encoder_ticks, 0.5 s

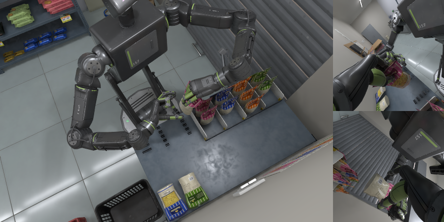R joints 38 47 -35 114 135 -64 -151, 378 -42 267, 38 92 -8, -92 38 -3, 95, tips 15 -8 124, 24 100 126, 6 102 126, -10 41 66, -22 39 60. L joints 96 35 -78 91 142 -74 -62, 403 16 317, -10 -30 -95, 45 84 -32, 1, tips 19 -38 125, 21 -55 125, 4 -53 124, -13 -86 122, -28 -88 109. Torso joints 465. Base. Camera 686 -301 1170, -32 21 -92, 64 77 -4
2483,2578,1651,3348,3589,1323,334,95,15,-8,124,24,100,126,6,102,126,-10,41,66,-22,39,60,3136,2442,1155,3079,3659,1209,1340,1,19,-38,125,21,-55,125,4,-53,124,-13,-86,122,-28,-88,109,465,0,0,2048

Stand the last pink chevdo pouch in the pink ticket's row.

2523,2635,1627,3353,3467,1394,523,94,15,-8,125,24,102,126,6,103,126,-10,41,66,-22,39,60,3270,2513,1085,3145,3557,1346,1618,0,19,-41,124,21,-52,124,4,-52,123,-13,-85,122,-28,-88,109,465,0,0,2048
